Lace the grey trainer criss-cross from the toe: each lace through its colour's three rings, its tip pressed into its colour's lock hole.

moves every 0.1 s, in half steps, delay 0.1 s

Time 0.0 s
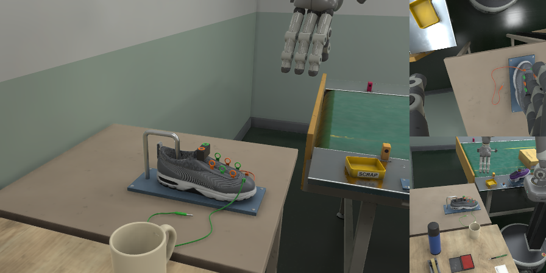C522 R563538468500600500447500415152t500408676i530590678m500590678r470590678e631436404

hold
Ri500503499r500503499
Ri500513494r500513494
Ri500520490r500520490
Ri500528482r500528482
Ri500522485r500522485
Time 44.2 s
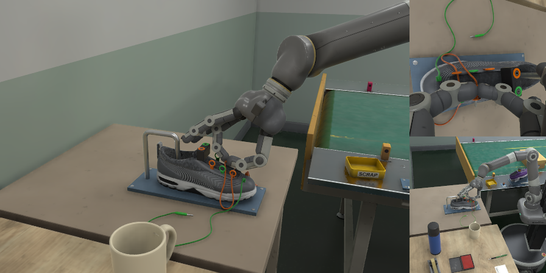C522 R513590438441579485425453546000t500488658i530595676m500508660r470596676e639503408

R502502503
R500500503500502503500
hold
hold
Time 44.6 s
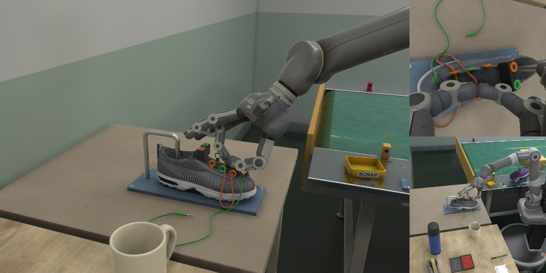C522 R513590439437577487429450550000t500488658i530595676m500508660r470596676e640503406

hold
Rt500513491i500508496m500479485r500507496
Rt500503496i500517491m500494494r500520488
Rt500496499i500523486m500505499r500521487
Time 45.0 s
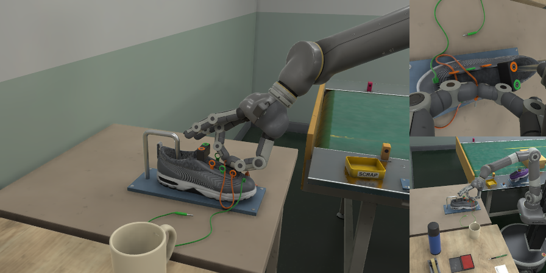C522 R513590438437577487429450550000t500488658i530602673m500508660r470603673e640503406

Rt500495500i500519487m500507500r500518488
Ri500515489m500508501r500513490
Ri500509493m500505501
Rt500499500m500501500
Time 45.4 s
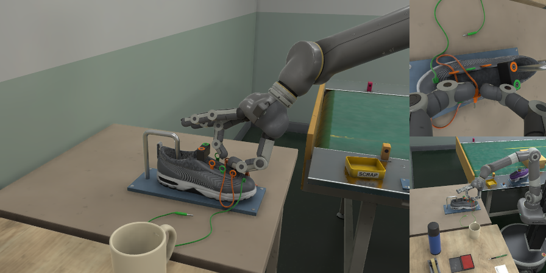C522 R513590438437577487429450550007t500484658i530622659m500514660r470622660e640503406

R502498499
R503494500r500502498
R502492503
R503490505497498500500
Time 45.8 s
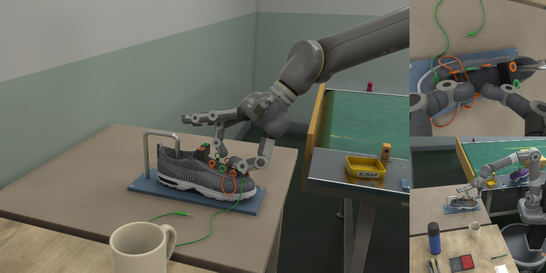C522 R514589439437577487429450550008t500483658i530623658m500515660r470623659e640502406

R507488507493496500500
R508488511486492500500r500503497
R509492516481490501500
R509498520475486503500
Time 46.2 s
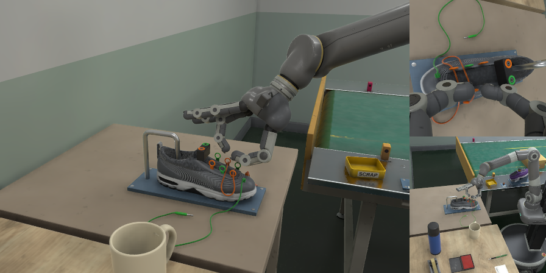C522 R515587441438575477427455551008t500483658i530623658m500515660r470623659e641504412

R508500519472484502500
R508508521470484502500
R509514520471484503500
R508518519473486504500
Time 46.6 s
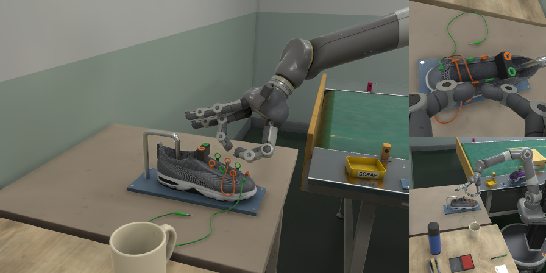C522 R517588444441566454421464550008t500483658i530623658m500515660r470622659e642513432

R507520517475488503500
R504522512480490502500
R504518509485492503500
R502510503
